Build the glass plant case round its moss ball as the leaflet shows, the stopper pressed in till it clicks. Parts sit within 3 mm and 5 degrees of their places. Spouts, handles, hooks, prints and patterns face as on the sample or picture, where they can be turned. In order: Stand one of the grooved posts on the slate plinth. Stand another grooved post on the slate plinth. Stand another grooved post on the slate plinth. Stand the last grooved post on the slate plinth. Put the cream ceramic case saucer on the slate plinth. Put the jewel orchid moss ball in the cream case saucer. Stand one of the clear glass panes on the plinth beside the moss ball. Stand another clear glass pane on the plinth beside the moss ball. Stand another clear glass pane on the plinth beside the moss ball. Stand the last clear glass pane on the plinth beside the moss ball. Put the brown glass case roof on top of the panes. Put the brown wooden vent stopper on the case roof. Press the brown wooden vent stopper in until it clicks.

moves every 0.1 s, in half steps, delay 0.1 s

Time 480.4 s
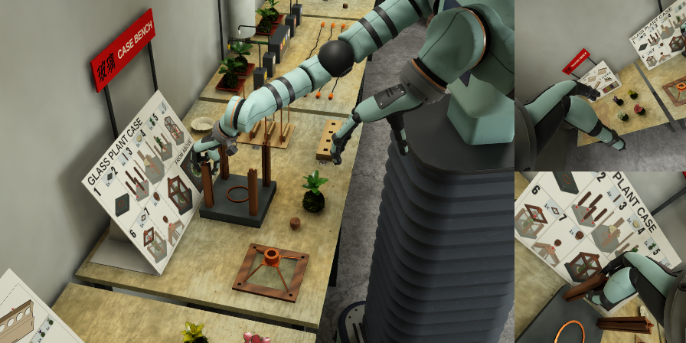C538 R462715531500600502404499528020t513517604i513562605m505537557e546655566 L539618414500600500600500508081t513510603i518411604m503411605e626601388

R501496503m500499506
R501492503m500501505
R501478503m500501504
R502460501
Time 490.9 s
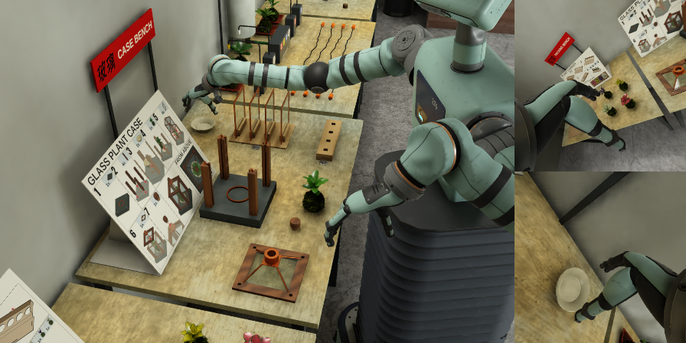C538 R448736638507596526403500525081t513490603i518588605m503590605e541694613 L539660414500600500600500508081t513510603i518411604m503411605e621652387

R503500499
hold
hold
hold
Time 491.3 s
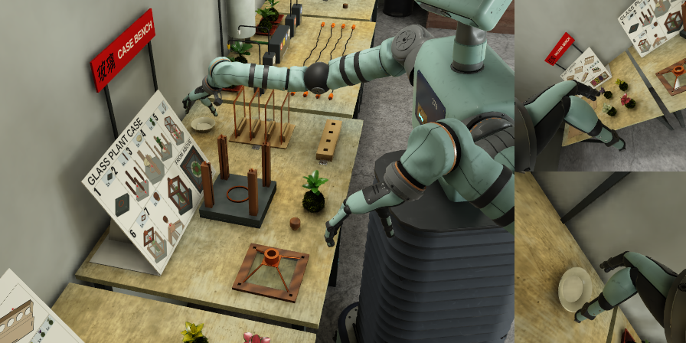C538 R448736638506596525403500525081t513490603i518588605m503590605e541694613 L539660414500600500600500508081t513510603i518411604m503411605e621652387

hold
hold
R501496498
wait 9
R504500499
R505506498
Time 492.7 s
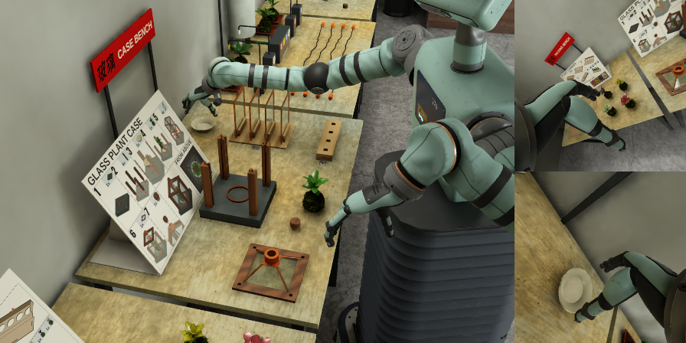C538 R448736638506596525403500525081t513490603i518588605m503590605e541694613 L539660414500600500600500508081t513510603i518411604m503411605e621652387

R505518498498498499500
R505528498
R504532499
R504532501
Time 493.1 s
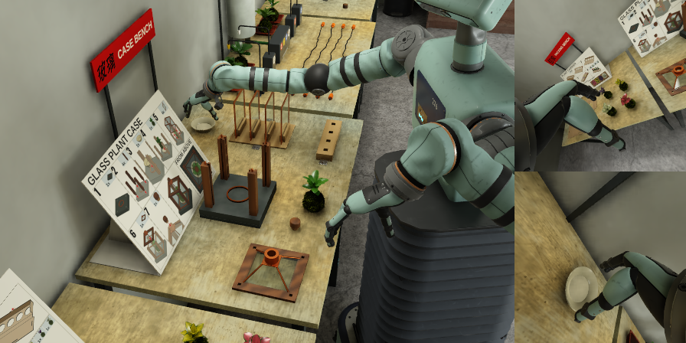C538 R448742637507597525403500525081t513490603i518588605m503590605e541695612 L539660414500600500600500508081t513510603i518411604m503411605e621652387

R502524501
R503514499
R504506499
hold
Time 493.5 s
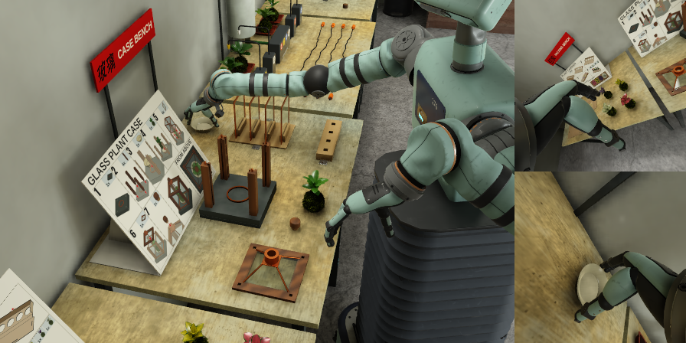C538 R449747637507597525403500525081t513490603i518588605m503590605e541695611 L539660414500600500600500508081t513510603i518411604m503411605e621652387

R502496501
Rt500508501i500497500m500497500
Rt500510501i500495500m500495500
Ri500496500m500495500
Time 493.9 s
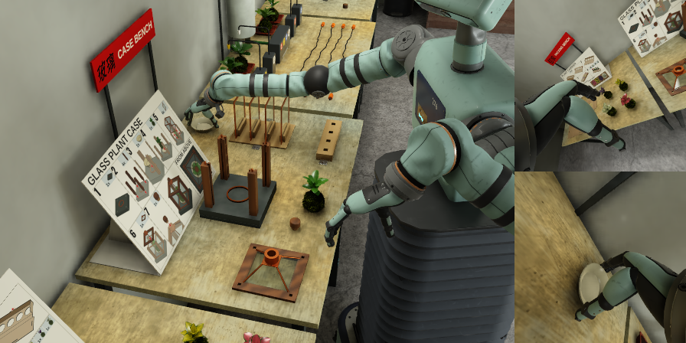C538 R449747637506597525403500525080t513494604i518585606m503587605e541695611 L539660414500600500600500508081t513510603i518411604m503411605e621652387

Rt499502501i500502499m500495500
Rt500503500m500499500
Rt500509501i500499500m500499500
R502498501t500514502i500497501m500498501
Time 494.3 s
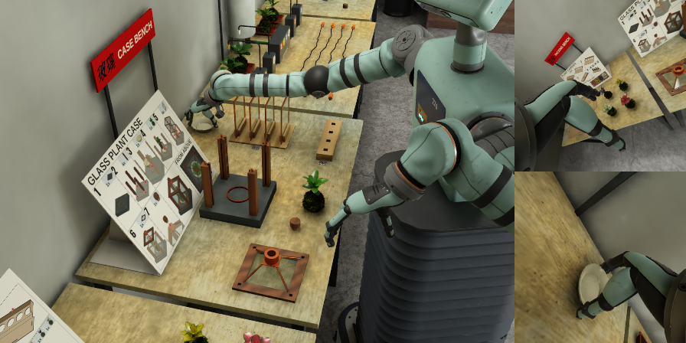C538 R449747637506597525403500525078t513494604i517585606m503585605e541695611 L539660414500600500600500508081t513510603i518411604m503411605e621651387

Rt500516502i500495502m500496501
hold
hold
Rt500513501i500493502
hold
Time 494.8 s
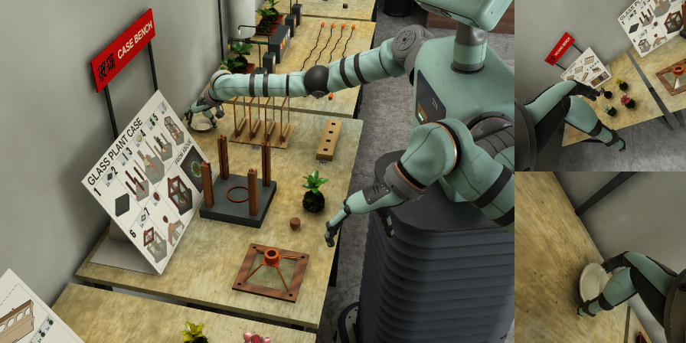C538 R448747637506597525403500525076t513497604i517586605m503586605e541695611 L539660414500600500600500508081t513510603i518411604m503411605e621651387

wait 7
R504500501
hold
hold
R502496501
R502490501
R504476499
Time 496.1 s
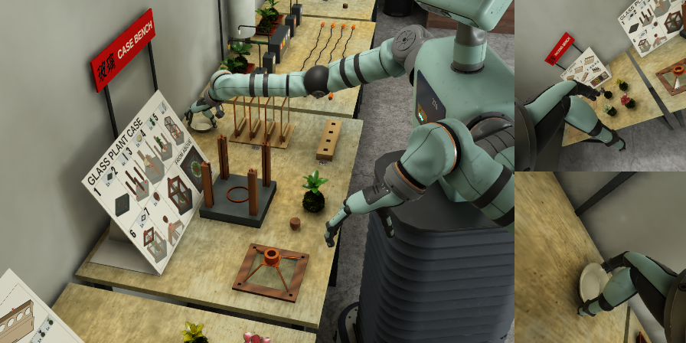C538 R449747637507597525403500525076t513497604i518586605m503586605e541695611 L539660414500600500600500508081t513510603i518411604m503411605e621651387

R506458496
R508440484
R512424470e509504511
R516412459
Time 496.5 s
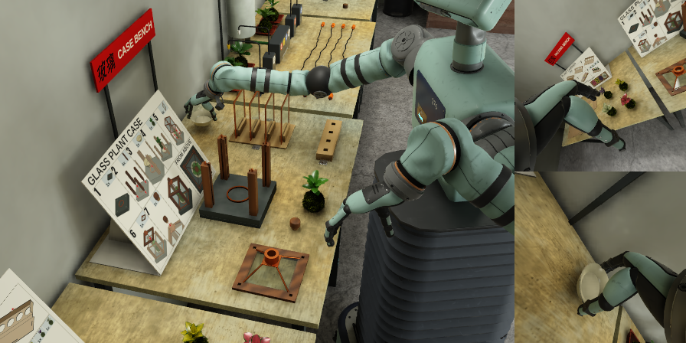C538 R450734633506597525403500525076t513497604i518586605m503586605e543697613 L539660414500600500600500508081t513510603i518411604m503411605e621652387

R520406454
R520402450
R520402450
R520406448
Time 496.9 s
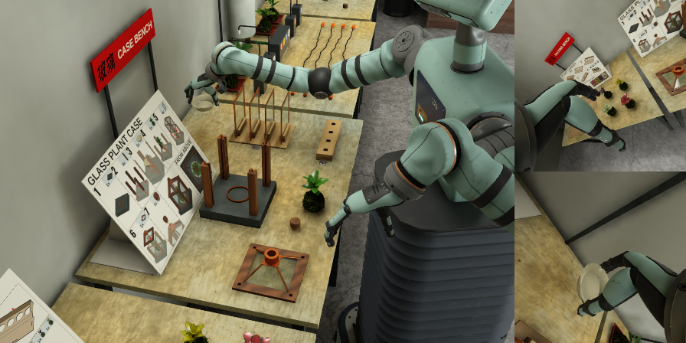C538 R454714622506597525403500525076t513497604i518586605m503586605e542697611 L539660414500600500600500508081t513510603i518411604m503411605e621651387

R522412444
R525430433
R527452421
R531474409
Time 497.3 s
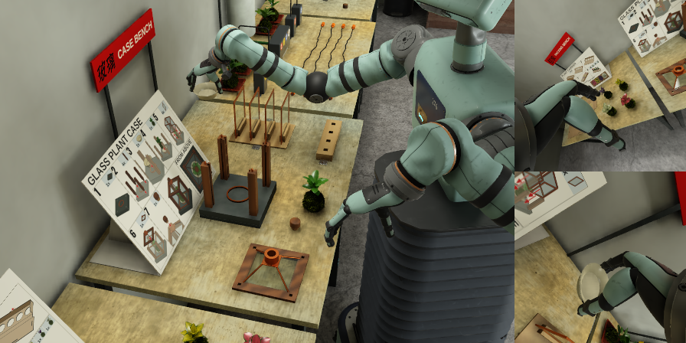C538 R459699608506597525403500525076t513497604i518586605m503586605e539698602 L539660414500600500600500508081t513510603i518411604m503411605e621651387

R537488400500498500500
R538496397500496500500
R538498397499492497500e507522431
R538498397499490497500e508518433
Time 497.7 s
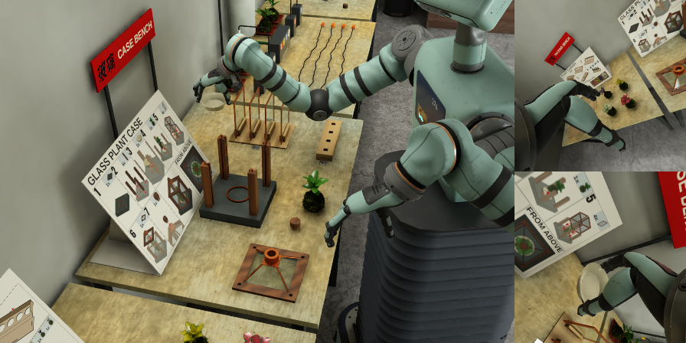C538 R467698585505597525402499521076t513497604i518586605m503586605e540704586 L539660414500600500600500508081t513510603i518411604m503411605e621651387

R538498397500488500500e512516430
R540500397500484500500t501512501i500492502e515516431
R539502399499482497500e517512438
R538508401499482497500e520512448
